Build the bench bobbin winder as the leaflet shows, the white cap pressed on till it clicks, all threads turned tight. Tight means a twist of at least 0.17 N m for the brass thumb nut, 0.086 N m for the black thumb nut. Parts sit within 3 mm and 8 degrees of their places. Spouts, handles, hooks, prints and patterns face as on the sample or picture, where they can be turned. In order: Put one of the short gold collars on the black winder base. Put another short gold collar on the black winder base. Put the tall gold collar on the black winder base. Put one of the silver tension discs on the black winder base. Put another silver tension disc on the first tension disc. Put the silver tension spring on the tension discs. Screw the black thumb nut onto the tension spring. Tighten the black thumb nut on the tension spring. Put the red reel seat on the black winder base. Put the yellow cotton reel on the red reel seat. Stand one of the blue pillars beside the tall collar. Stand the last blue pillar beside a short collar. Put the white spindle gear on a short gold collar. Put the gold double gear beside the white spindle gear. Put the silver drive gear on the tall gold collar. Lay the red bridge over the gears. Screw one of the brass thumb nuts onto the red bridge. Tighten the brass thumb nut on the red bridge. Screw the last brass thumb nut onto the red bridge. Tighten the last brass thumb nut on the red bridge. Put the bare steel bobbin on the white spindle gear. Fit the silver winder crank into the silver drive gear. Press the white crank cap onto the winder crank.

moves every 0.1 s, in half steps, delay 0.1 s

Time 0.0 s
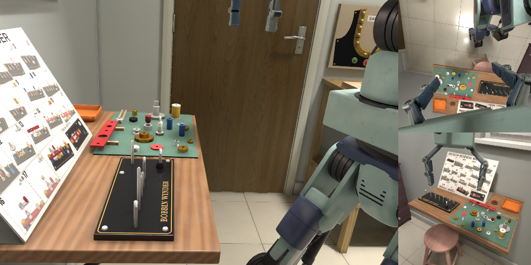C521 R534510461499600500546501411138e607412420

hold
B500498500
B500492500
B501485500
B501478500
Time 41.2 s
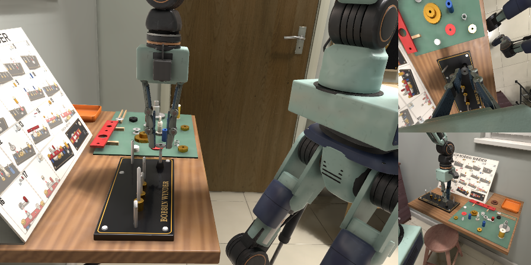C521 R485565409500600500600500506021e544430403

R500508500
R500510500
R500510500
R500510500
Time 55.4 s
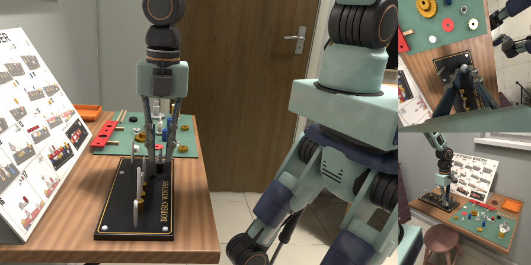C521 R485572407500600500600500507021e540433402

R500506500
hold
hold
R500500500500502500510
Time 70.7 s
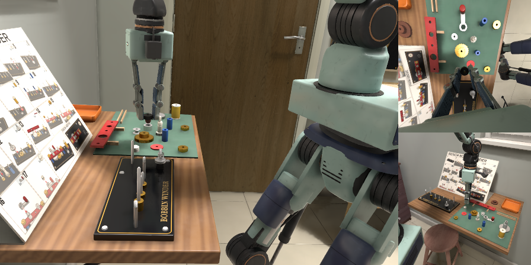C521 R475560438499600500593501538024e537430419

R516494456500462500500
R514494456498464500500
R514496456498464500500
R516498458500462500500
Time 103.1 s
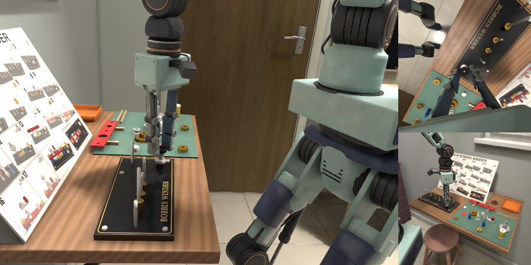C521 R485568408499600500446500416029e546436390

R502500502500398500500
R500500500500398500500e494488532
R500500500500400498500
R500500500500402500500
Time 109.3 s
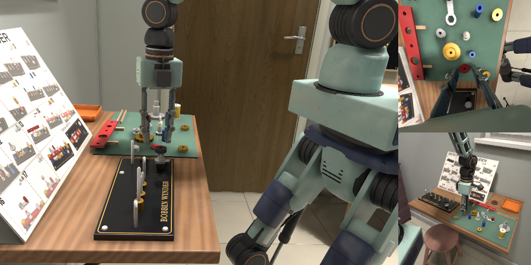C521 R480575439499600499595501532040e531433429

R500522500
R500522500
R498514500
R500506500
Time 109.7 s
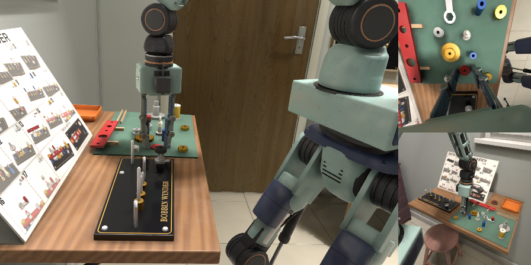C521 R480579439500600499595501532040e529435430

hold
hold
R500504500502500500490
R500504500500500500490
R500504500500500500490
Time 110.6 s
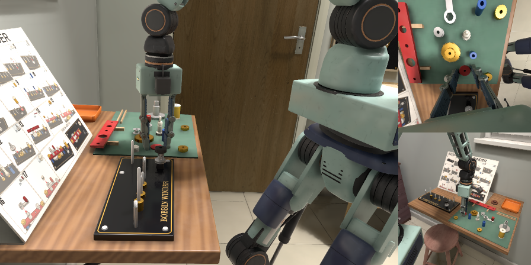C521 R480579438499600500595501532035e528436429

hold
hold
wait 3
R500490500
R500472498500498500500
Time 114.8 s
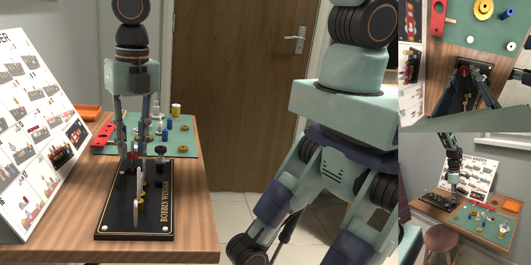C521 R470573411500600500586500551030e529437417

R500518500
R500508502
hold
hold
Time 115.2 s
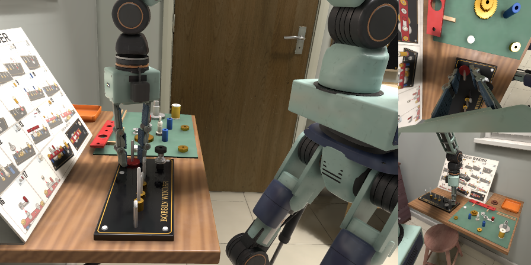C521 R470577411500600500586500551030e527439417

R500500500
R500500500500502500510
hold
R500500500500500500500
hold
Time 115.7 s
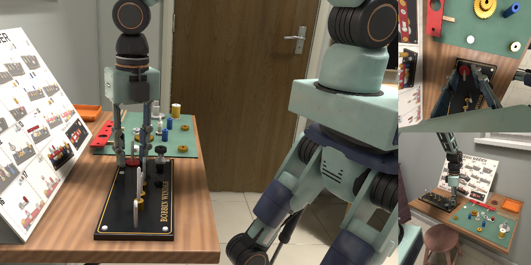C521 R470577411500600500586501551040e527439417

R500498500
R500488500
R500472500
R500450500
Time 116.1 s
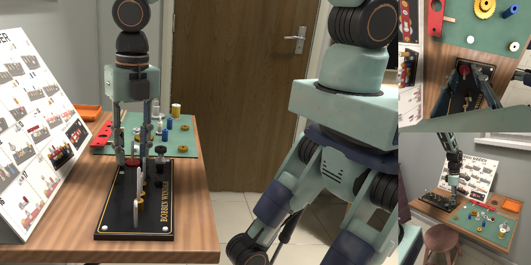C521 R470575411500600500586500551040e527439417

R500432502
R502434510e537468503
R505446524
R513460553
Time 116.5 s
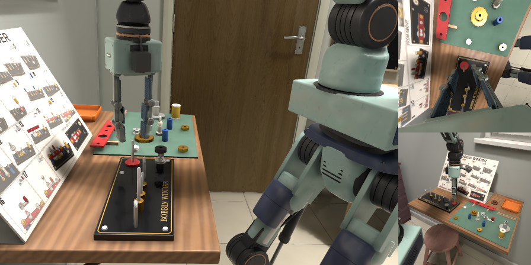C521 R470561413499600500586501551040e534432418

R519472584
R522486598
R522496602
R523500605
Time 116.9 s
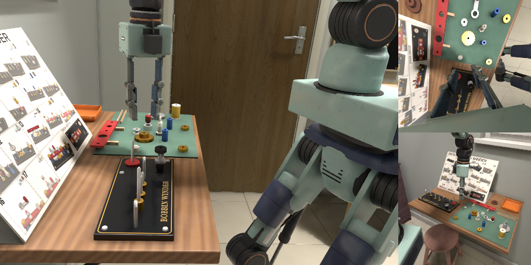C521 R474556431499600500586501551040e539427426

R523502605
R525504603
R523502604
R524500607
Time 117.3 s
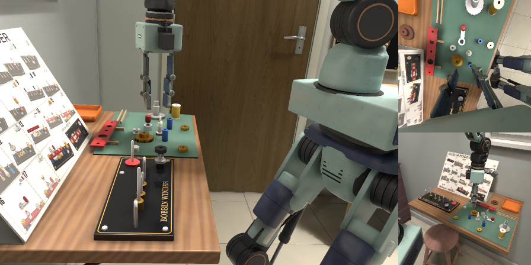C521 R479557454500600499586501551040e541426436

R523502605
R522504602
R523504604e495508538
R525508603
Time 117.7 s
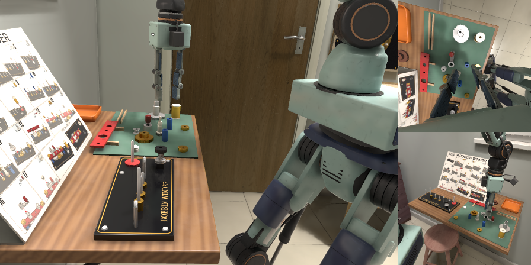C521 R484557478499600500586501551040e541426446

R521514594
R517524576
R511530557
R506528531e496514529
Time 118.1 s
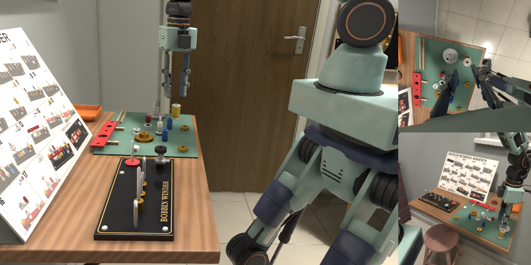C521 R489561497500600499586500551040e539430456

R503520514e500508522
R501510504
hold
hold
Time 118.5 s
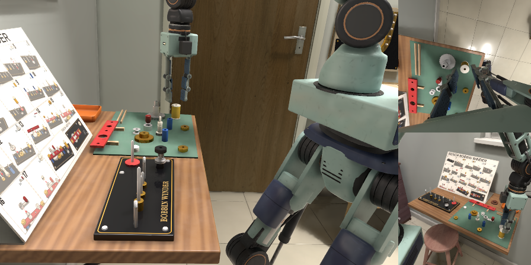C521 R489565500500600500586500551040e538432461

hold
R500516500e498506511
R500532500e494514522
R502536500e492516520
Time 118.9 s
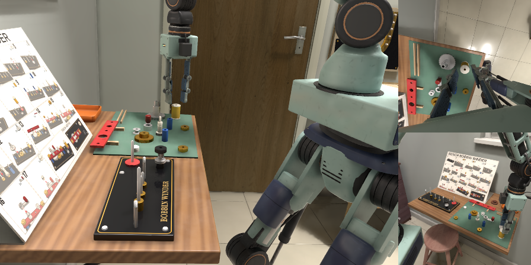C521 R489567500500600500586500551040e538433461

R502528498e492512512
R500520500e494510511
R500514500e498506511
R498508500
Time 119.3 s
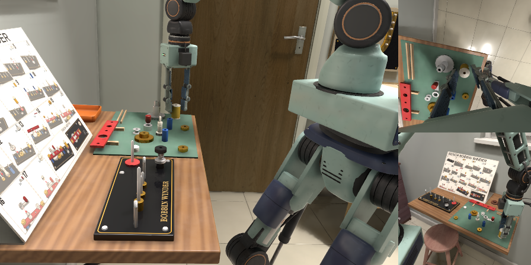C521 R489573500500600500586500551040e536436465

hold
hold
hold
R500500500500500500483
hold
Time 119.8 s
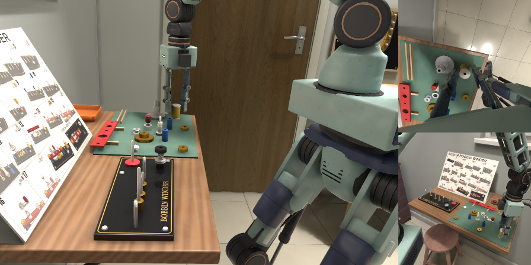C521 R489574499500600500586500551040e535437466

hold
hold
hold
hold
R500486500
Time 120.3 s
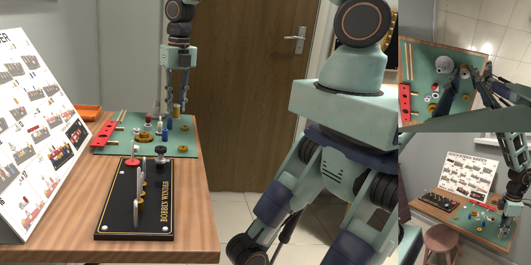C521 R489574499500600500586500551026e535437466

R500470498
R497450484
R493438465
R487440437
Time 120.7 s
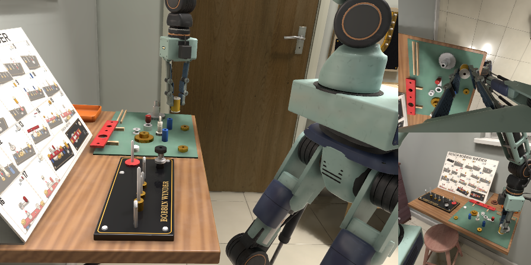C521 R489566497499600500586501551026e538433463

R483452416
R479468404
R478480400
R476488401
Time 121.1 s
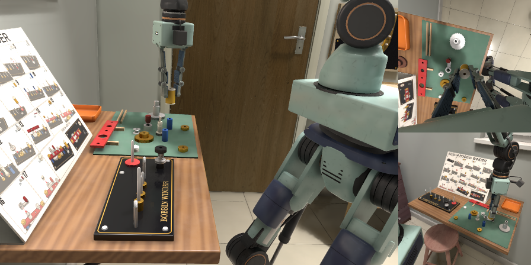C521 R485556478499600501586500551026e543426452

R475490397
R477490395
R478492398
R478490398
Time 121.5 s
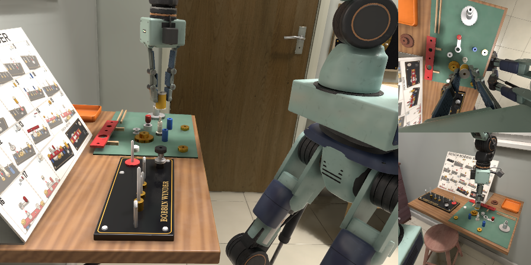C521 R480554456500600500586500551026e544424443

R476490401
R476490399
R478492398
R478496398
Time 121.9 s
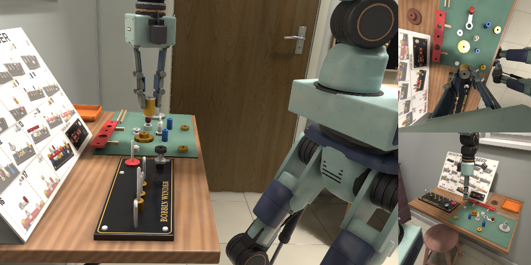C521 R475552433500600500586500551026e543425435

R479504404
R483516424
R487524444
R492524469e485514478
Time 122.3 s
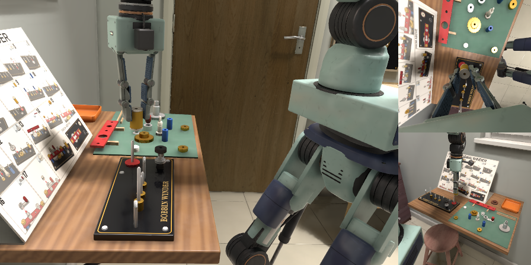C521 R471554414500600500586500551026e539427427

R496518489e491508485
R499510496e495504497
hold
hold
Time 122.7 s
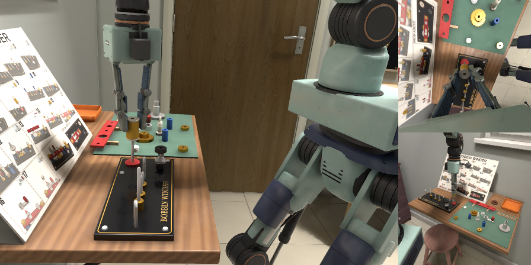C521 R470557411500600500586500551026e536430424

R500500502
hold
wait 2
R500502500
R498504500
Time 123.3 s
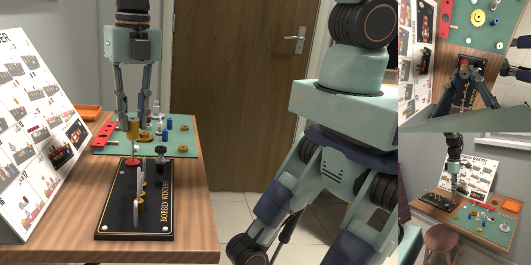C521 R470557411500600500586501551026e536430424

R498508500
R500510500
R500510500
R500508500
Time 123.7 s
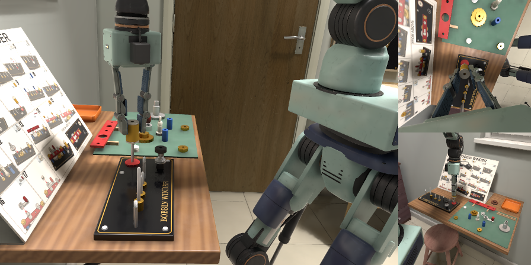C521 R470559411500600500586500551026e535430424

R500508500
R500506500
hold
R500500500
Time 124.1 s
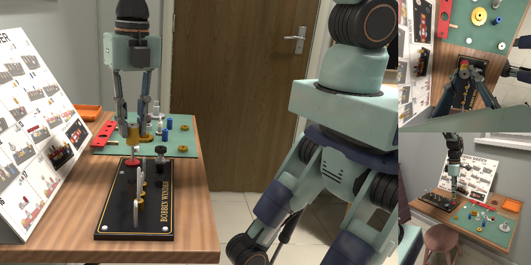C521 R470560411500600500586500551026e534431423

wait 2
R500508500
R500516500
R500522500
R500526500
R500528500
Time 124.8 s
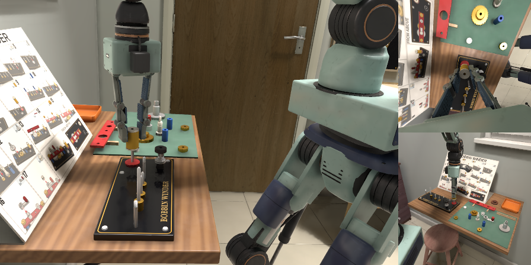C521 R470563411500600500586500551026e533433423

R500528500
R500524500
R500518500
hold
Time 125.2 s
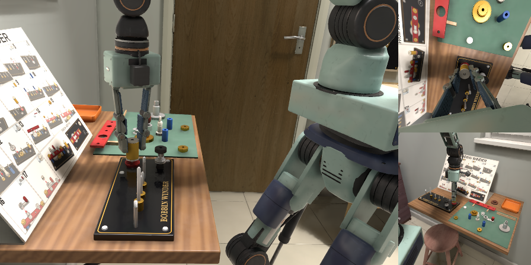C521 R470569411500600500586500551026e530435423

hold
R500500500
hold
R500500500500500500510
R500500500500500500508
